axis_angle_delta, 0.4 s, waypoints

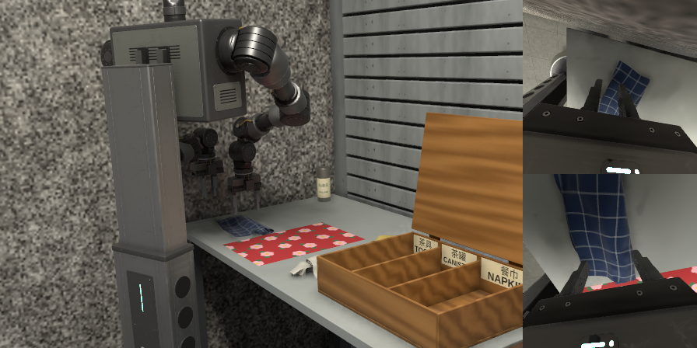R 392 53 75, 3 1 -100, 90 -43 2, 76. L 391 220 116, 0 0 -100, 91 -42 0, 28. Base. Camera -1255 -1229 639, 79 58 -21, 58 -81 -6

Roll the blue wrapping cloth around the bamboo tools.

right position: 1.7 -0.1 0.2; rotation: -0.80 0.60 -0.06 0.3
left position: 0.0 0.1 0.0
base: 0.0 0.0 0.0
